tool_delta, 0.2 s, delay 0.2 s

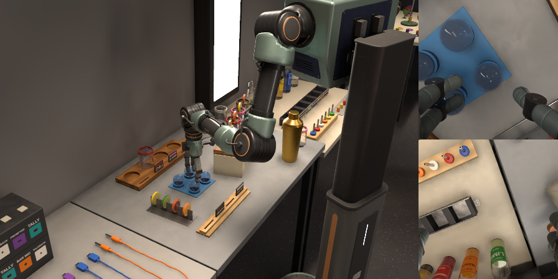R 359 726 1910, 0 100 0, -79 0 -61, 126, tips 0 -75 146, 12 74 147, -12 74 147. L -53 890 1365, 0 100 0, 32 0 -95, 54, tips 0 36 145, 12 -35 147, -12 -35 147. Base. Camera 970, 0 48 88, 100 0 0

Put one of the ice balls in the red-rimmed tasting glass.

R499500500500500500500 L501502501500501500501t500500500i500500500m500500500 B500500500
